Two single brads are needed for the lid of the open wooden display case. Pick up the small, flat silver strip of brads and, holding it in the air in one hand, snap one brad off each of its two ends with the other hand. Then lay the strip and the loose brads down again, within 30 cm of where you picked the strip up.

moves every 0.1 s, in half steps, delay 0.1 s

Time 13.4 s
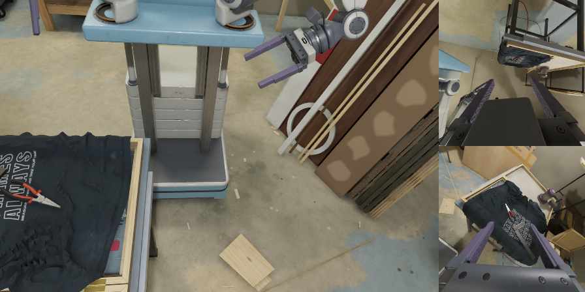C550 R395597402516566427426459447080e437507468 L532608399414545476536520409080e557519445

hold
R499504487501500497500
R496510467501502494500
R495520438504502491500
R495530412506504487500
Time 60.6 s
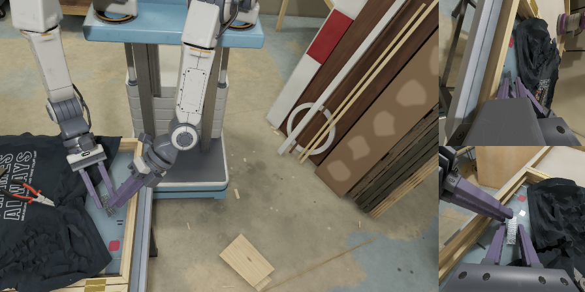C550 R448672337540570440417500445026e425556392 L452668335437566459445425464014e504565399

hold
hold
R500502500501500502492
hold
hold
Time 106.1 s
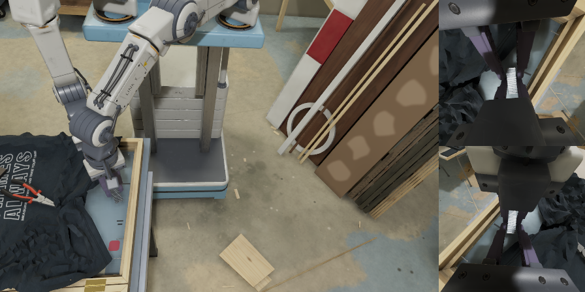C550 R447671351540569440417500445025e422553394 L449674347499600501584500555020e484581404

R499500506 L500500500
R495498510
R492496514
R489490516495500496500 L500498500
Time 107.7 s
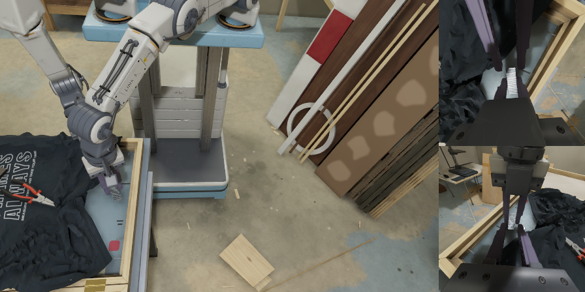C550 R444663356548550428416500445025e411559394 L449671347499600501584500555020e484579405

R500500500501502497489 L500498500500492500500
R503498501503504493500 L500496500500484500500
R503498501506508487500 L498494501500474500500
R503496501510510482500 L498492501500464500500
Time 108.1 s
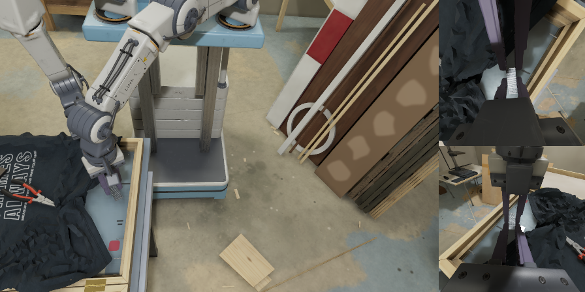C550 R444663356548550427416503446014e411559394 L449671347499600501581500559020e484579405

R503496501511512477500 L497490499500458500500
R502494499512512474500 L499488498500456500500
R503494498514514473500 L498488497500456500500
R502494499514514473500 L499488498500456500500
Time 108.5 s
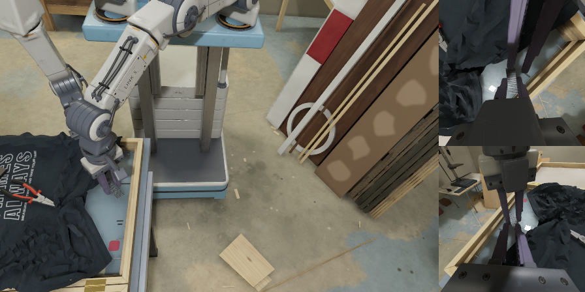C550 R444663356549548427414518453014e411559394 L449669347499600501564500577020e484578405

R503494501514514473500 L499490498500454500500
R503496501512514474500 L497490499500454500500
R503496501512514474500 L497490499500454500500
R502494499512514474500 L499488498500456500500
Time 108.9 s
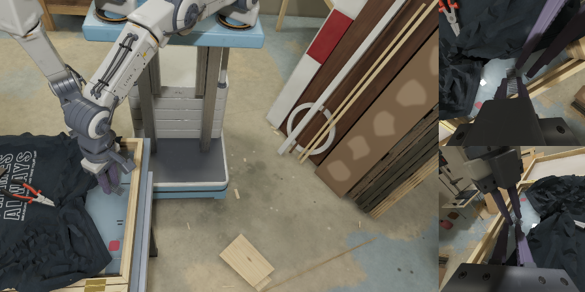C550 R445662356551546427414535462014e410559394 L448667347498600500541500591020e484576405

R502494499514514473500 L499488498500456500500
R502494499514514473500 L499490498500456500500
R503494501514514473500 L499490498500456500500
R503494501512514474500 L497488499500454500500
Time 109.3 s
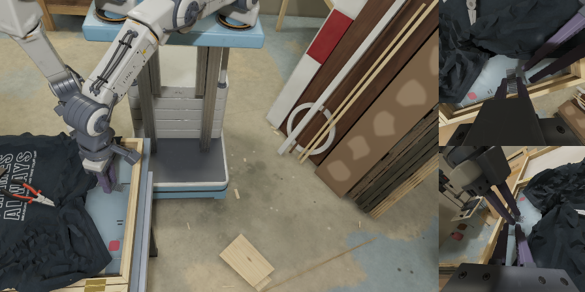C550 R445661355552544426418551473014e410560394 L448666346498600500516500599020e484575405

R504494500512514474500 L497488499500454500500
R503494498514514473500 L497490499500454500500
R503494498516516469500 L499490498500456500500
R503494498519518465500 L499490498500456500500
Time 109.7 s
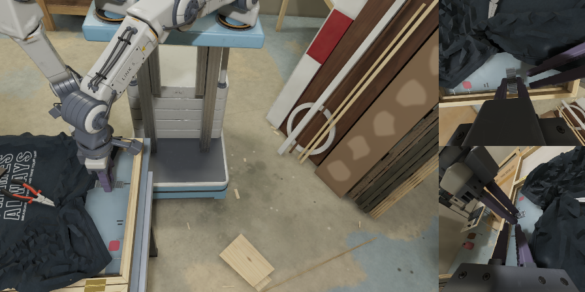C550 R446660355552541425426565484014e409561394 L448664346498600500488500599020e484574405

R504494500519520462500 L499488498500456500500
R504492500519522462500 L499490498500456500500
R503494501517520463500 L499490498500456500500
R502494499516518465500 L499490498500456500500
